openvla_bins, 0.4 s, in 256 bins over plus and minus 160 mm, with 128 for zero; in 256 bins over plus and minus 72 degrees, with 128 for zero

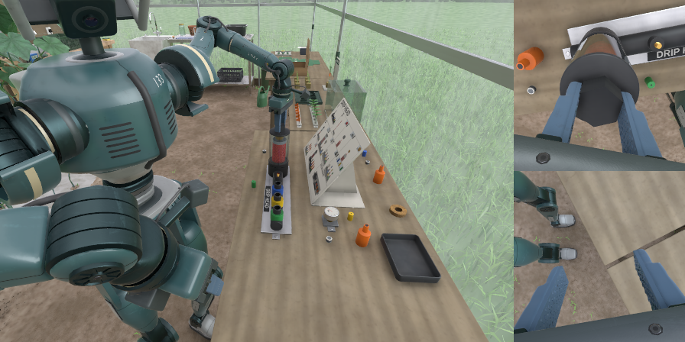R -93 158 385, 16 52 84, 94 18 -29, 66. L 89 -170 1004, 0 82 58, -48 51 -72, 36. Base. Camera 648, -1 -83 -56

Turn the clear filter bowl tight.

128 128 128 128 128 128 152 128 129 128 129 196 173 60 128 128 128
